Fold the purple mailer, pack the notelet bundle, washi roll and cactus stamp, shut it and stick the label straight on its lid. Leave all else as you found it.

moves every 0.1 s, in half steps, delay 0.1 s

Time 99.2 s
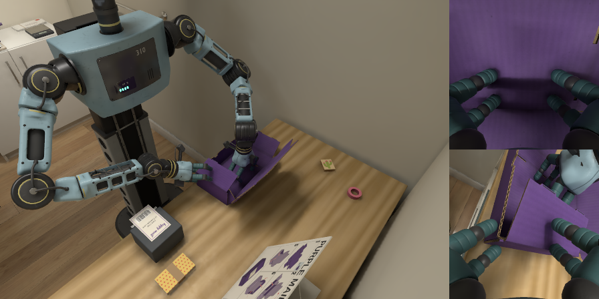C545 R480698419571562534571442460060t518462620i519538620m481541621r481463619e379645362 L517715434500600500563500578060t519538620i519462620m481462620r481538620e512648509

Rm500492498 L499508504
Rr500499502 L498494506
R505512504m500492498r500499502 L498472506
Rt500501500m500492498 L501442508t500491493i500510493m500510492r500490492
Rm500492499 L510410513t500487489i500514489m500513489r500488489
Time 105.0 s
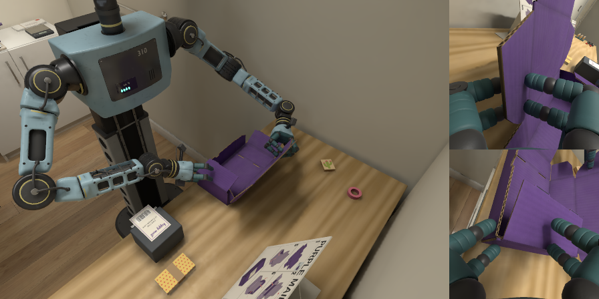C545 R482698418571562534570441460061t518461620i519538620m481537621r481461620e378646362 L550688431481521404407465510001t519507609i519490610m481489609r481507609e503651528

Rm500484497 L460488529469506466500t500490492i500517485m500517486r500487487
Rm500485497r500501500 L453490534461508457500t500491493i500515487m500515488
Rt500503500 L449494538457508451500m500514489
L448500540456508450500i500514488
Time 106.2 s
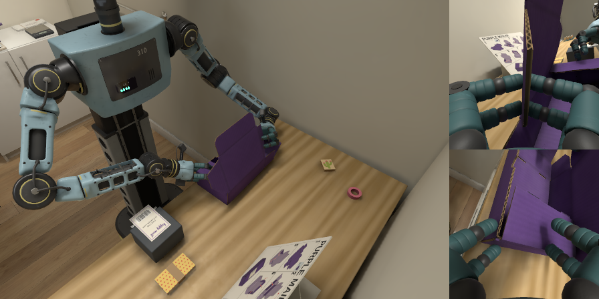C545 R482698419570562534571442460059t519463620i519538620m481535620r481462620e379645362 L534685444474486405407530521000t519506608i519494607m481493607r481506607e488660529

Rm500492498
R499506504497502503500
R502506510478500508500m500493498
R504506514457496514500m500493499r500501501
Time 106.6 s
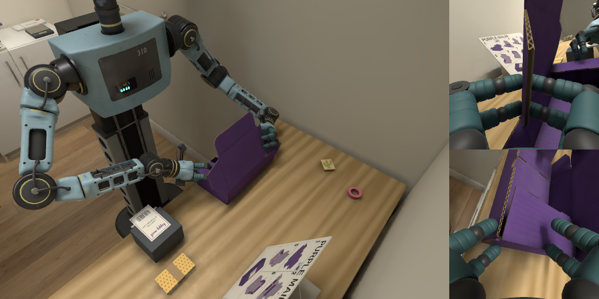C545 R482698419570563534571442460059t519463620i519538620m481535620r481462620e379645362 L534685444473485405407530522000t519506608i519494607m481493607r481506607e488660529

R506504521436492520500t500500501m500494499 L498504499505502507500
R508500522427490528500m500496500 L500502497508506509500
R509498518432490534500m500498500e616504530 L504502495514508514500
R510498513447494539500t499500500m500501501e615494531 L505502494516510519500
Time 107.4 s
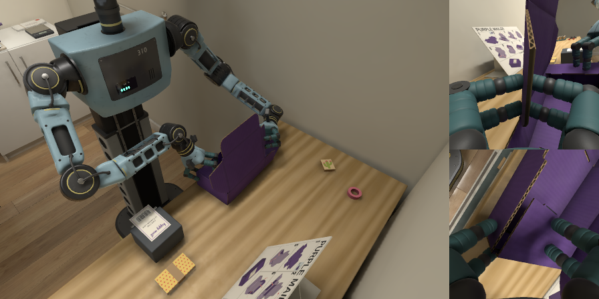C545 R484700422544590499590456496060t518462620i519538620m481535620r481462621e405647369 L535685443469493405406517530000t519507608i519494607m481493607r481506607e492657529

R504520501500496555500 L506502492517508520500
R503518503502494554500i500492494m500493494 L505504494516506516500
R502516501504492542500t501500500m500491494r500501500 L503504497509504511500
R499516502504492529500i500493494m500492494
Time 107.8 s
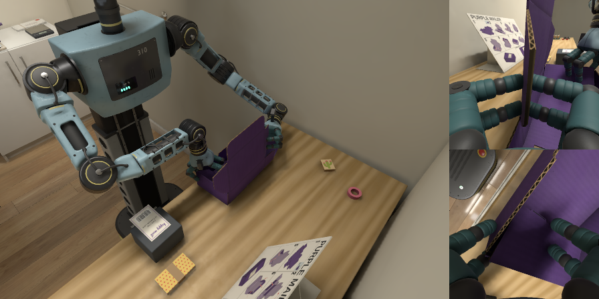C545 R484703422515599500599485498059t518462620i519537619m481537619r481461620e416645375 L537684442465498406407504535000t519507608i519494607m481493607r481506607e496655529

R493516502504490517500i500495495m500494495
R490516502504488508500t500502500i500499500m500499500r500503500
R486514501505486504500t500510498i500491498m500492499r500515497
R486514501505486504500t500517495i500484494m500484494r500524492
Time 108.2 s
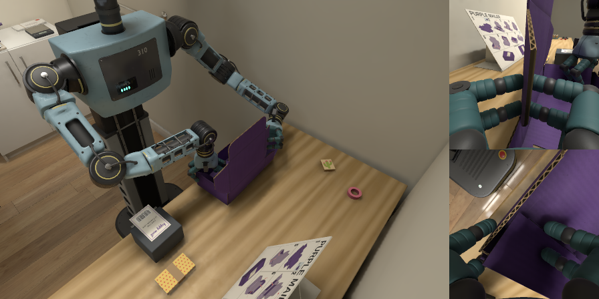C545 R484706423502600502600498503051t519462620i519529613m481529613r481462620e420644378 L537684441464499407407502536000t519507608i519494607m481493607r481505607e496655529

R486512501505486504500t500512496i500487495m500485494r500519494
R489510501506486505500t500510494i500489492m500486491r500516491
R492508501506486505500t500510490i500493493m500489491r500517486
R494508500508486506500t500509491
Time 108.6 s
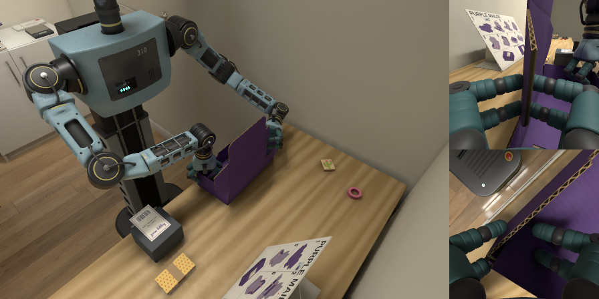C545 R481708423500600505599500512024t519475616i519515608m481520610r481475616e419645377 L537684442464499407407502536000t519507608i519494607m481493607r481505607e496655529

R494508500509484508500t500506494
R494506500511486509500t500501499i500502501m500494497r500510494 Lt500491492i500512491m500513490
R496506502509486508500t500498501i500506503m500498499r500505497
R497504500508490506500t500495502i500508504m500501500r500502498
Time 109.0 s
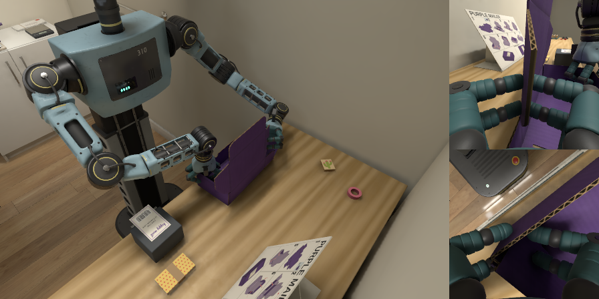C545 R480709423495599509598503521014t519481609i519511603m481517606r481478611e419645377 L537684442464499407407502536000t519507608i519494607m481493607r481505607e496655529

R497504500506494505500t500495502i500508504m500502501r500500499
Ri500506503m500504503r500499500
Rt500502498i500503502m500503504r500502498
Rm500502504r500503498
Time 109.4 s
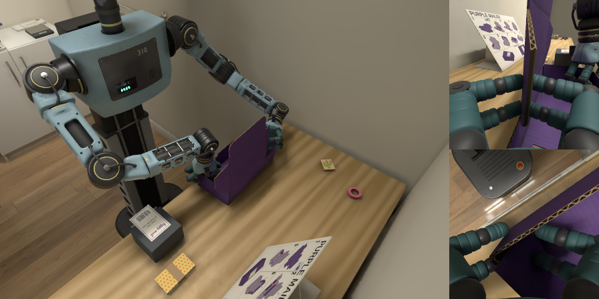C545 R480709423492599512597505525027t519476611i519519608m481519606r481477610e419645377 L537684442464499407407502536000t519507608i519494607m481493607r481505607e496655529

R498502499500500500500m500501503r500504498
hold
Rr500504499
R498500499 L498500499500500500500
Rm500499500
Rm500498500r500504499
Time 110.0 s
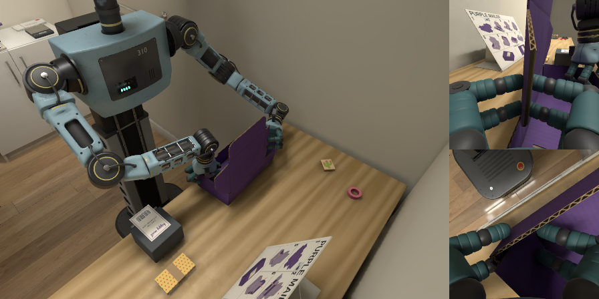C545 R479709423492599512597505525026t519479609i519520609m481522610r481478609e419645377 L537684442464499407407503536000t519507608i519494607m481493607r481505608e496655529

L497500500
Rm500498499r500505498 Lm500513491r500487487
Rt500503501i500497501r500503499
R497500500507496504500t500503499i500496498m500494496r500506497 L497500500502500501500
R496500499517490511500t500506496i500491494m500488492r500511493 L498500499503498505500
R495502496526486516500t500507494i500489492m500484490r500515491 L498502496505498507500
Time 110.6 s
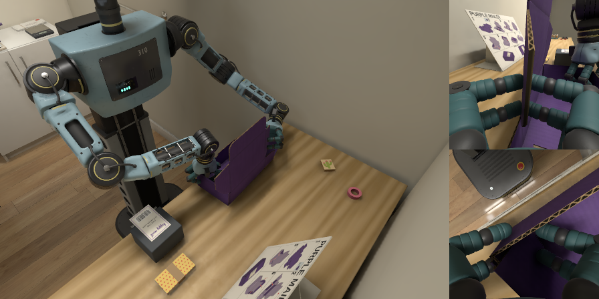C545 R479709423491599513596505526022t519481609i519519609m481522610r481479610e419645377 L537684442464499407407503536000t519507608i519494607m481493608r481505607e496655529

R494504495530482520500t500505496i500493495m500488493r500512492 L498502496508498509500
R494506495527484518500t500501499i500498500m500493497r500508496 L498502496508498509500
R494508498522488514500t499500500i500499500m500497500r500506497 L498504496506498508500
R496516499i500500501m500500502r500505499 L498504496505498507500
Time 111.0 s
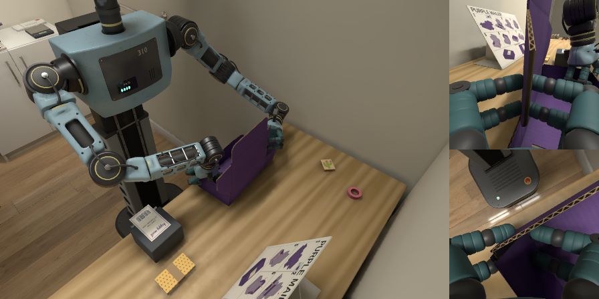C545 R479710423481595525593510535014t519483607i519514605m481516606r481481607e420645379 L537684441465501406406498535000t519507608i519494607m481493608r481505607e496654529

R496526499t500500499i500501501m500499500r500504499
R496536499503496503500t500500499m500499500
R496542499i500501502
R496538499t500502499i500500502m500497500r500505499
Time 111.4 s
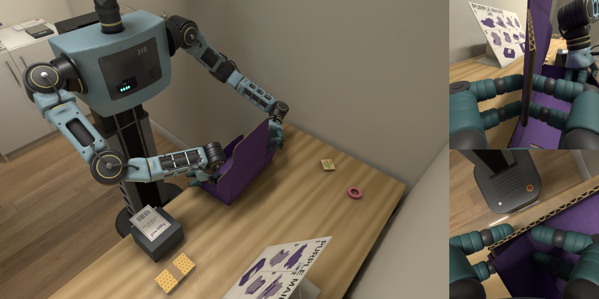C545 R478712423477593530592511537017t518481608i519515605m481517606r481481607e421645380 L538684441465502406406496535000t519507608i519494607m481493608r481505607e497654529

R494530500t500504498i500498500m500495498r500507497
R494528500t500507496i500493497m500490495r500512494 Lt500490492i500512492r500487486
Rt500509494i500489494m500488492r500515490
hold
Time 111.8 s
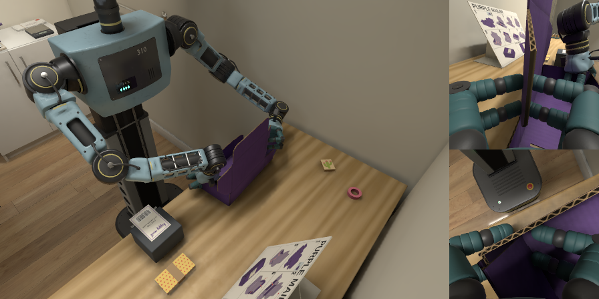C545 R479714422478593529592511538017t519482607i519515604m481514606r481482607e421646381 L538684441465502406406496535000t519507608i519494607m481493608r481505607e497654529

hold
Rm500493494
hold
hold
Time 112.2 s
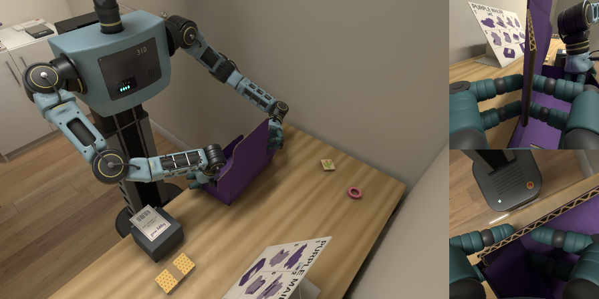C545 R479714422478593528592511537015t519483607i519514604m481510604r481482606e421646381 L538684441465502406406496535000t519507608i519494607m481493608r481505607e497654529

Rm500494495
Rt500506496i500493498m500497497r500512494
R495526503t500502499i500499502m500503502r500505499
Rt500498501i500505505m500509504r500499502
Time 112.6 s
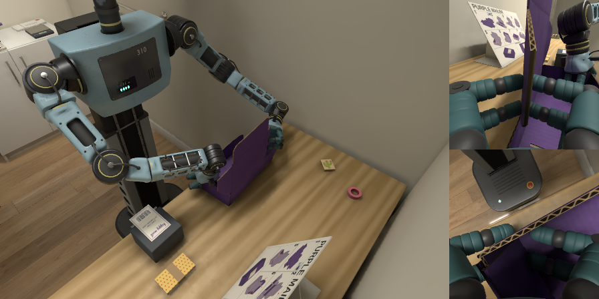C545 R479714422478593528592511537015t519483607i519514603m481510604r481482606e421646381 L538684441465502406406496535000t519507608i519494607m481493608r481505607e497654529

R495530503t500497502i500507506m500510505r500497503
Rt500497502i500508506m500510504
R493530502r500499502
Rt500499501i500502501m500503501
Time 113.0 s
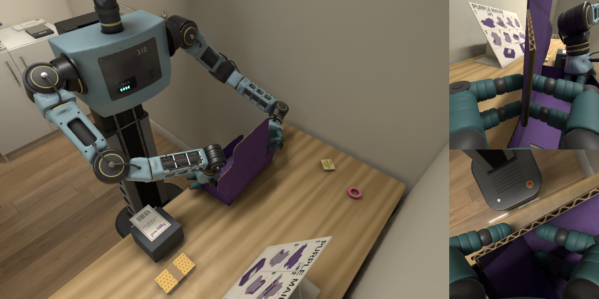C545 R479715422478594527592510538025t519479609i519520609m481519608r481478609e421646382 L538684441465502406406496535000t519507608i519494607m481493608r481505607e497654529

hold
Ri500499500m500502502
hold
Rt500501500m500503502r500502500
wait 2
R492520501511498509500m500503503 L498504496503500505500
R492514501511498512500t499501499r500502499 L501504496507498511500
R493508499512496513500m500503503 L502504494510498513500
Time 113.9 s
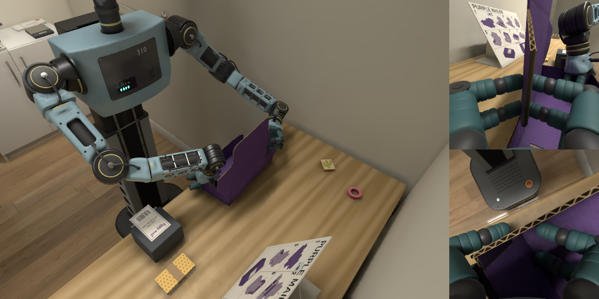C545 R479715422479594527592510538026t519479610i519520609m481520608r481478610e421646381 L538684441465502406406495535000t519507608i519494607m481492608r481505607e497654529

R493504499512496513500t499502499m500503503r500503499 L502504494510498513500
R494504498511498512500 L501504496507498511500
Rt501506499i500495499m500496500r500501499 Li500511493r500487485
Ri500495500m500495500
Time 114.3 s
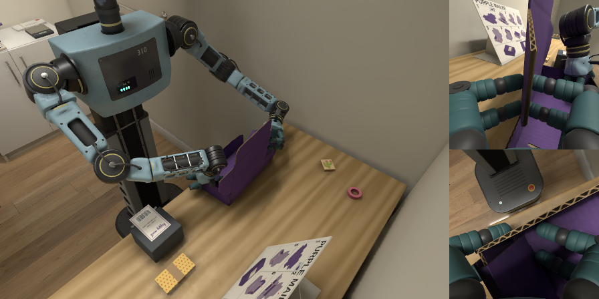C545 R478714422475592530591512540025t518479610i519520609m481521609r481479610e422646382 L538684441466504406406489533000t519507608i519494607m481492608r481505607e497654530

Rt501506499m500494499 L497504500502500504500
Rt500506499i500494499m500500499
Rt500506499
R496508499t500507498i500499499
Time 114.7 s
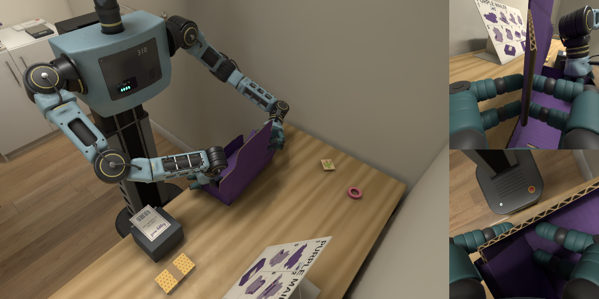C545 R478714422475592531591512539021t519483611i519520610m481519610r481479610e422646382 L538684440466504406406488533000t519507608i519494608m481492608r481505607e497653530

Rt500507498
Rt500506495i500492495m500493496r500507496
Rt500509491i500485490m500486491r500514491
Rt500513488i500480485m500482487r500518487
Rm500484488
Rt500512490i500481487m500485489r500516488
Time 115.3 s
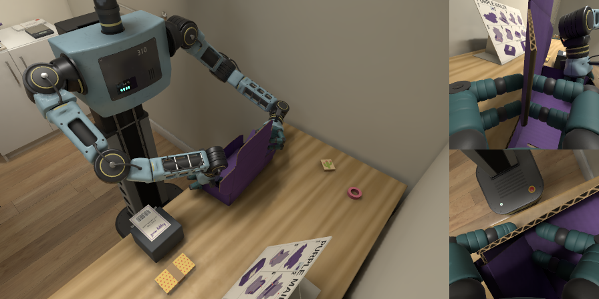C545 R478714422475592531591512539018t519485610i519519609m481516608r481481608e422646382 L538684440466504406406488533000t519507608i519494608m481492608r481505607e497653530

hold
L497504497
hold
hold
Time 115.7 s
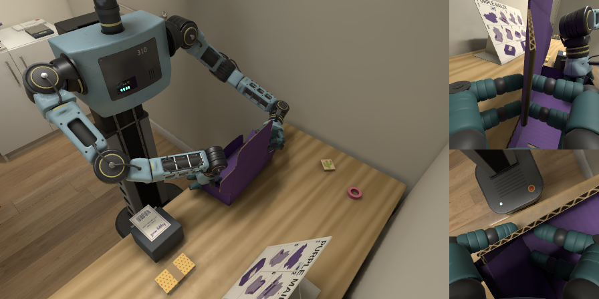C545 R478714422475592530592512538016t519486610i519518608m481513607r481482608e422646382 L538684441466504406406487533000t519507608i519494608m481492608r481505607e497653530

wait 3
R496512502
R496516502
R496520502
R494524500
R494528500
R494530500
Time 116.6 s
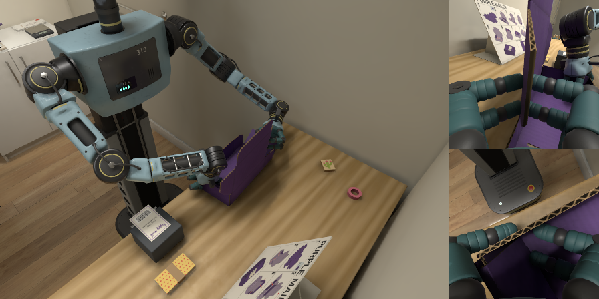C545 R478714422476592530592511538016t519486609i519517607m481513607r481481608e422646382 L538684441466504406406487533000t519507608i519494608m481492608r481505607e497653530

hold
hold
R494528500
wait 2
R494524500t500506496i500491496m500494496r500509495
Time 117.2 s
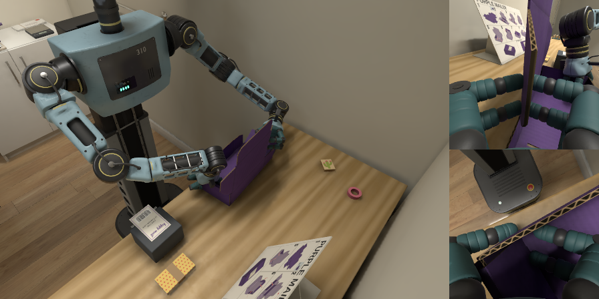C545 R479714422476593530592511538015t519486609i519517607m481513607r481481608e422646382 L538684441466504406406488533000t519507608i519494608m481492608r481505607e497653530

R494520500t500500501i500501500m500501500r500501500
R494514500t500498500i500502500m500502500r500498500 L498504496
R494508498t500497499i500503500m500503500r500497500 L500504497
R494502498t500498499i500503500
R494498498i500501500 L500504500
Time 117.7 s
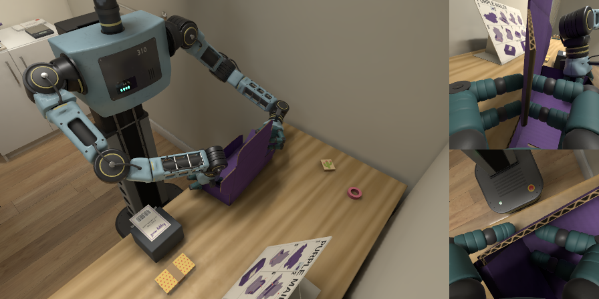C545 R479714422475592530591512539020t519483609i519519607m481515608r481478609e422646382 L539684441466504406406487533000t519507608i519494608m481492608r481505607e497653530

R494496498i500498500
R495496496t500505499i500497502m500497501r500504500
Rm500501501
R496498499t500505499i500497501r500504500
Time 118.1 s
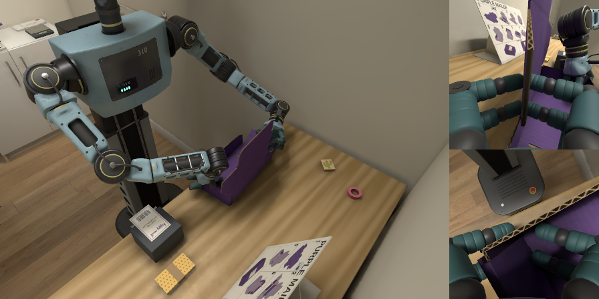C545 R478713422473591532591513540020t519483610i519519608m481516608r481479609e422646382 L539684441466504406407487533000t519507608i519494608m481492608r481505607e497653530

Rt500506499i500496501r500499501
Rr500499500
Rt500507498i500495500
Rt500508498i500499500
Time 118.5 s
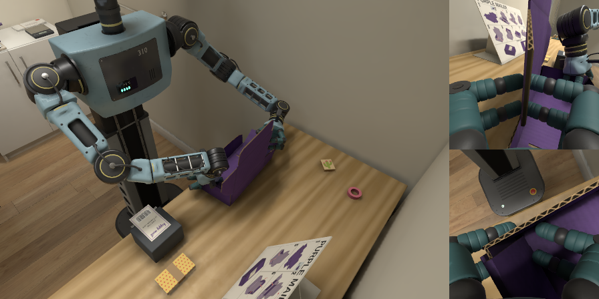C545 R478713422473591533591513540018t519485612i519520610m481517609r481480609e422646382 L539684441466504406407487533000t519507608i519494608m481492608r481505607e497653530

hold
Rt500508497i500499499
Rt500509497i500499499
Rt500507494i500492496m500494497r500507497
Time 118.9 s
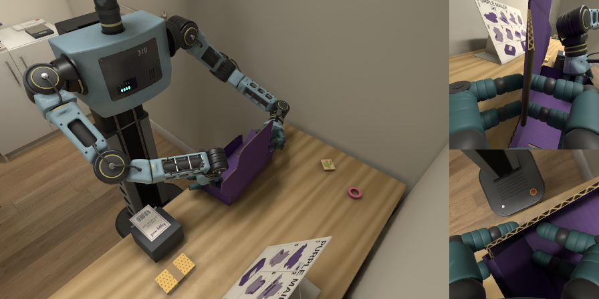C545 R478713421473590533591513540017t519488612i519521609m481518609r481480609e422646382 L539684441466504406407487533000t519507608i519494608m481492608r481505607e497653530

Rt500511490i500485491m500487492r500513492
Rt500513487i500480487m500483488r500517488
Rt500513487i500481487m500488491r500513490
Rt500514488i500481488r500514491
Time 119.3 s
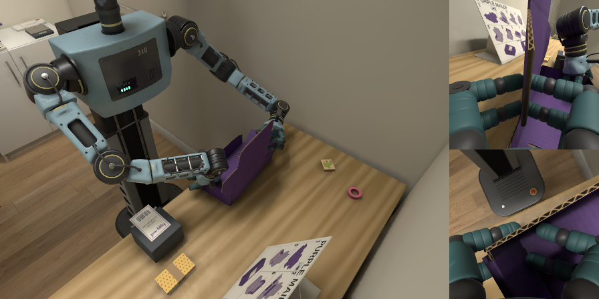C545 R478713421473590533591513539014t519490611i519520608m481509604r481485607e421646382 L539684441466504406406487533000t519507608i519494608m481492608r481505607e497653530

Rm500492494
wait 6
R497502503t500513489i500482489m500493495r500512491
R497504503t500512490i500483490r500512492
R497508503m500494496r500511493
R497512503i500483491
R497516503i500484491
R497520503
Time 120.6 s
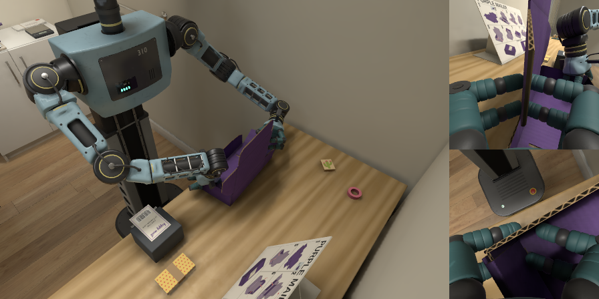C545 R478713421473591533591513539014t519490611i519520607m481509604r481485607e421646382 L539684441466504406406487533000t519507608i519494608m481492608r481505607e497653530

R497522503t500511491m500495497
R497524503i500485493r500510494
hold
hold
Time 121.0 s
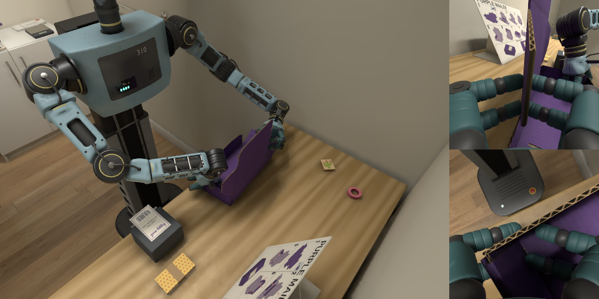C545 R478714421474591533591513538013t519490610i519519606m481508604r481484606e422646382 L539684441466504406406487533000t519507608i519494608m481492608r481505607e497653530

hold
hold
Ri500487495m500496499r500510495
R496524502t500509493i500488496m500498500r500508496
Ri500489497m500499500r500507497
